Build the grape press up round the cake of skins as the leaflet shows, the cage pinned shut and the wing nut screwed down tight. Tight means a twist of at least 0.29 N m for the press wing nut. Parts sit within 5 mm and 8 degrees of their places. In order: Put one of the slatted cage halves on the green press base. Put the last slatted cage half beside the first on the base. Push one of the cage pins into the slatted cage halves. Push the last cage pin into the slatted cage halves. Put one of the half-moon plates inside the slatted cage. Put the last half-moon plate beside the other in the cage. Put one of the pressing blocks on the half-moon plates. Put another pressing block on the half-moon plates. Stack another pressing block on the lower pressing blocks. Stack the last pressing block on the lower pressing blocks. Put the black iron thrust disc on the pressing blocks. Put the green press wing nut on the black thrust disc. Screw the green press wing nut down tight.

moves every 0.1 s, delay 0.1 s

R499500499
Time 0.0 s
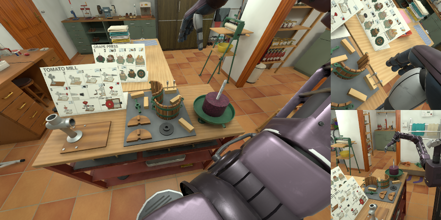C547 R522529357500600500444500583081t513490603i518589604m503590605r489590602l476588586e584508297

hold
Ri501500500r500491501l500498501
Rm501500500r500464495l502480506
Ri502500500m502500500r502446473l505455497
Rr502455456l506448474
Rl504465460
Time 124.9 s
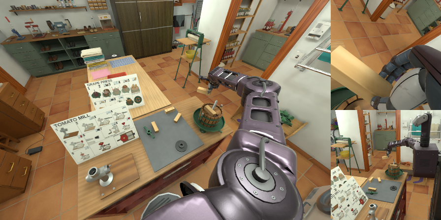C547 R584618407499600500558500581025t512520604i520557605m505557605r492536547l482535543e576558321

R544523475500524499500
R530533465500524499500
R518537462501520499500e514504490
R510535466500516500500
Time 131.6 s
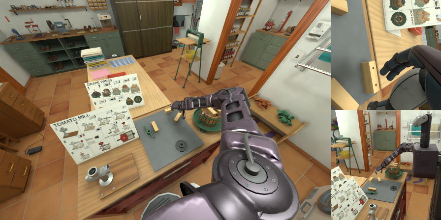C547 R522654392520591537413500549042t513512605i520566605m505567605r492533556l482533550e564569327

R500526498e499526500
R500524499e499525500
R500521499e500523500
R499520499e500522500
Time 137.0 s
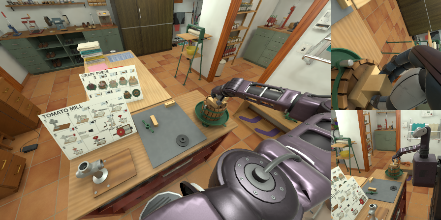C547 R584611378538591519455500589025t513521604i520558605m505558605r491535547l482536543e603550291

R513521516501495499500
R502517509
R498509504
R499502500500500500500
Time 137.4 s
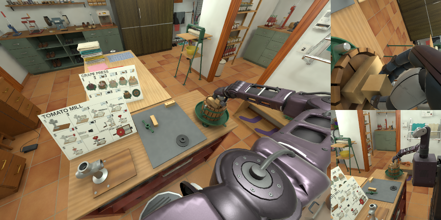C547 R586617382538590520452500588025t513521604i520558605m505558605r491535547l482536543e601551294

hold
R499499499
R498500500501500499500
R497503501503500497500
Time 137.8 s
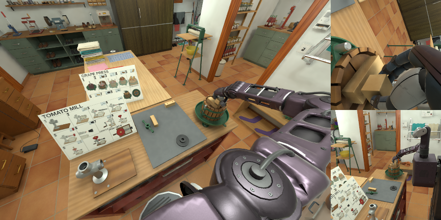C547 R586617382538590520452500588025t513521604i520558605m505558605r491535547l482536543e601551294

R495506502505499496500
R495509501504499497500
R497511500
R499508499501500500500
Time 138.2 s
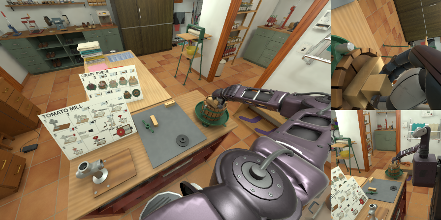C547 R585621383541588525451498587025t513521604i520558605m505558605r491535547l482536543e600552296

hold
hold
hold
hold
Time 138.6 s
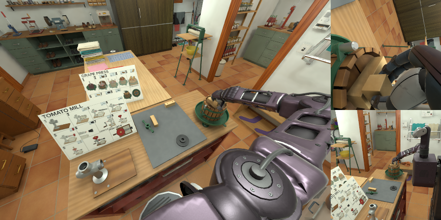C547 R585621383540588525451497587025t513521604i520558605m505558605r491535547l482536543e600552296

hold
R499500500
R499501501
hold
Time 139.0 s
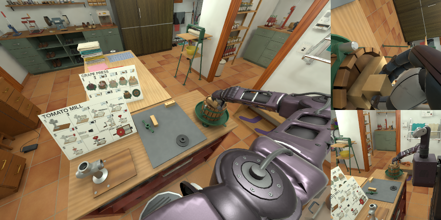C547 R585621383540588525451497587025t513521604i520558605m505558605r491535547l482536543e600552296

hold
Rt501516496i499491498m500492497r500501500
Rt500506499i500497499m500497499
Rt500499500i500501500m500501500r500499500
Rt500497500i500503500m500503500r500499500
Rt500496500i500505500m500505500
hold
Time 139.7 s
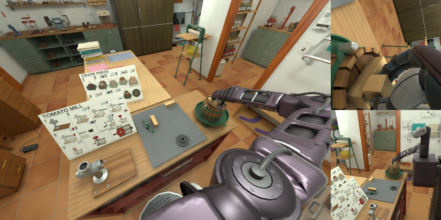C547 R585621383540588525451497587029t512518605i520560605m505560605r492535547l482536543e600552296

Rt500497500m500502500
Rr500500503l500499501
Rr500499503l501498504
Rt501500500r500499506l501497504
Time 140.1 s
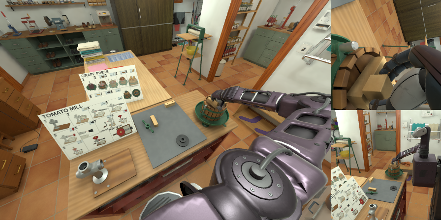C547 R585621383540588525451497587036t512515605i520564605m505563605r492534549l482534544e600552296

Rl500499505
hold
Rr500500502
Rr500500502l500500501
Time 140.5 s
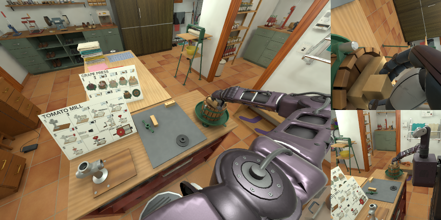C547 R585621383540588525451497587036t513515605i520564605m505563605r492533554l482533549e600552296

R497494498500499500500t500497500i500503500m500503500
R494484497500498500500l500500501
R485482492499494500500m500503500
R472491484499487501500l501500501
R459503478498480501500
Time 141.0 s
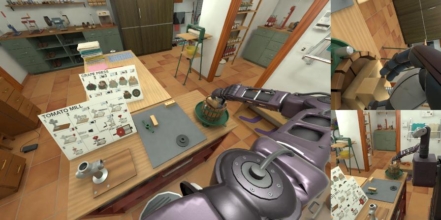C547 R579617380538588528444498583041t513513605i520566605m505566605r492533555l482533550e601551293

R452509474498477502500
R448512473497475502500
R446514472497474502500
R445515476497474502500
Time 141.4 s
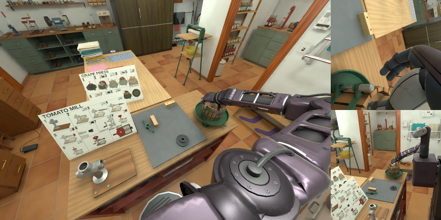C547 R560621370525590536420499560041t513512605i520566605m505567605r492533555l482533550e602550293

R444516480497474502500
R442518485497475501500
R441520490497475501500
R442521496498476500500
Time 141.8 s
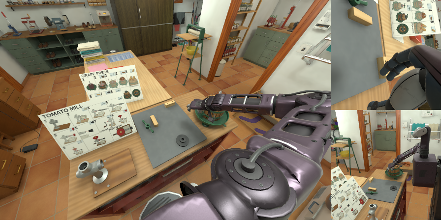C547 R537628364511592539404499529041t513512605i520566605m505567605r492533555l482533550e596553302

R442521501498477500500
R443522503498478500500e466519536
R442521505498477500500e461519535
R443521507499477500500
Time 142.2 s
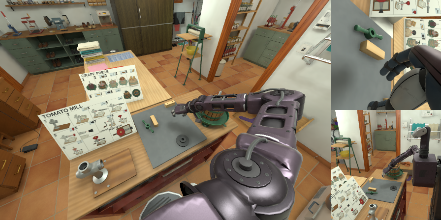C547 R514636365499593538400500498041t513512605i520566605m505567605r492533555l482533550e583561316

R444522505498478499500
R445522505498478499500
R444521504498478499500
R454522503499482500500
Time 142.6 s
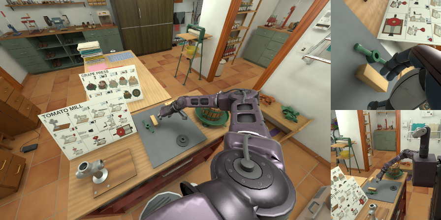C547 R492646367489594532405500468041t513512605i520566605m505567605r492533555l482533550e563572326

R468524502500488500500
R485520500500494500500
R495510499
R499502499
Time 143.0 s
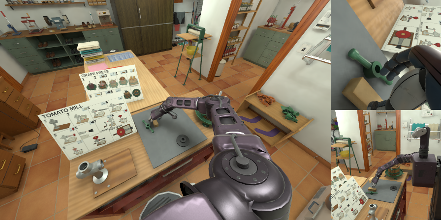C547 R484653368485594530410500457042t513512605i520566605m505567605r492533555l482533550e553580327

R500500499501500500500
hold
hold
hold
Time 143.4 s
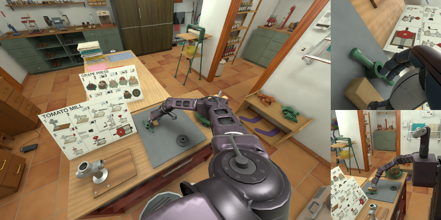C547 R484654368485594531410500457042t513512605i520566605m505567605r492533555l482533550e552580327

hold
R500498498
hold
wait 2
R500509499
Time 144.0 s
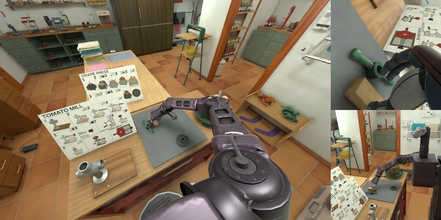C547 R484653368485594531410500457042t513512605i520566605m505567605r492533555l482533550e553580327

R500518499
R500524499
R500522499
R500513498
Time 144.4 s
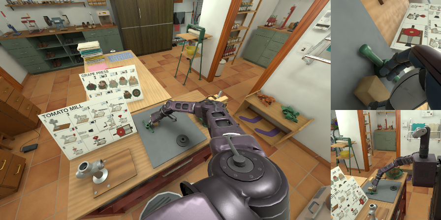C547 R484661368485594530410500457042t513512605i520566605m505567605r492533555l482533550e549586325

R499505498501500500500
R500500499
Rt500505500i500495500m500495500
hold
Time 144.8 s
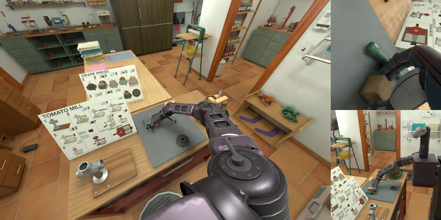C547 R484663368485594531410500457040t513513605i520566605m505566605r492533555l482533550e549587325

Rt500505500i500495500m500495500
Rt500505500i500495500m500495500
Rt500504500i500495500m500495500
Rt500504500i500495500m500495500
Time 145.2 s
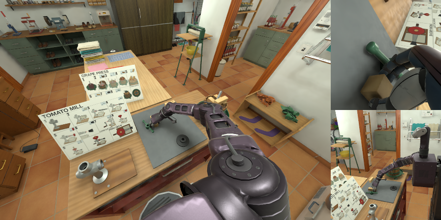C547 R484663368485594531410500457028t513518605i520559605m505559605r492533555l482533550e549587325

Rt500501500i500499500m500499500
Rt500509498i499496499m500497499l500500499
Rt501518495i499493498m500493497r500500498l500500498
Rt502524492i498489497m499490496
Rt502522493m499490496r500500497l500500498
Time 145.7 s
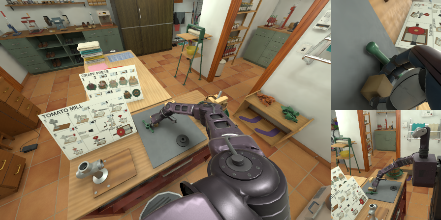C547 R484663368485594531410500457025t513520604i520558605m506558605r492533554l482533549e549587325

Rt502522493i499488497m499488496l501500498
Rr500500498
Rr500500498l501500498
hold
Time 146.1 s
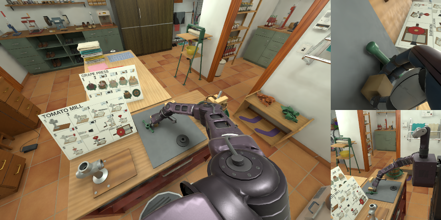C547 R484663368485594531410500457025t513521604i520558605m505558605r492533551l483533546e549587325

Rm500489496r500500498l500500498
R500493499
R501482500500501500500r500501498l500500498e509485505
R509473503500505500500
R521470507500510500500
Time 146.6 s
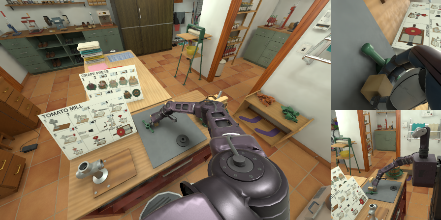C547 R486656369487594532408500461025t513521604i520558605m506558605r492534549l482533544e552582326

R534470511500515500500
R544469515500519500500r500501499l500501499
R549468517500522500500
R551468518500523500500
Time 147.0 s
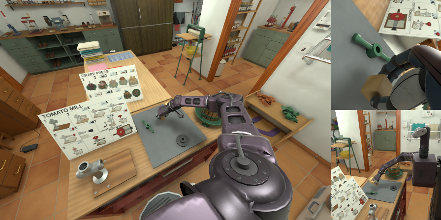C547 R501645374494594534402500482025t513521604i520558605m506558605r492535548l482534543e567572324

R550468519500524500500e532472488
R550469519500524500500r499501499l500501500e529474486
R550469518500524500500e526478486
R551470518500524500500
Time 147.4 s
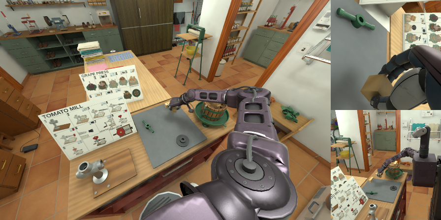C547 R525632383507594534402500520025t513521604i520558605m506558605r491536547l482535543e579562319

R551472517500524500500
R553473517500525500500
R554475516500526500500
R555477515500527499500
